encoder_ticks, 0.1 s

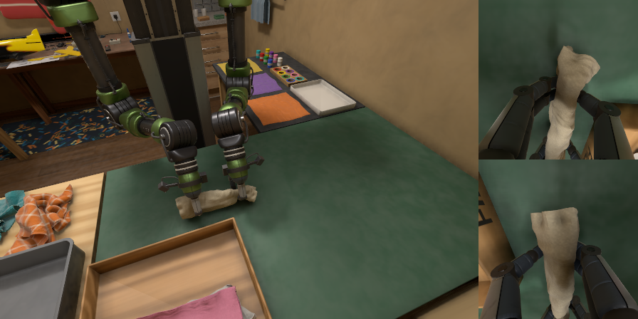R joints -31 -4 111 -21 -72 -148, 452 -44 35, 0 0 -100, -100 2 0, 8, tips 0 -25 144, 12 -1 146, -12 1 145. L joints -23 -8 115 -15 -69 -157, 448 91 35, 0 0 -100, 100 -2 0, 4, tips 0 19 144, 12 -1 146, -12 -3 146. Torso joints 613. Base. Camera 861 -24 600, -69 20 -70, 32 95 -4
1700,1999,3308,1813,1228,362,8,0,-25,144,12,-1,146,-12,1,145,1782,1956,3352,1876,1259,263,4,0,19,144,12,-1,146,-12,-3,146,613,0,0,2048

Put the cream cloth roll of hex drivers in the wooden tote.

1700,2001,3319,1815,1217,357,1,0,-16,142,12,-10,141,-12,-6,142,1781,1957,3362,1876,1246,261,0,0,9,141,12,7,142,-12,6,142,613,0,0,2048
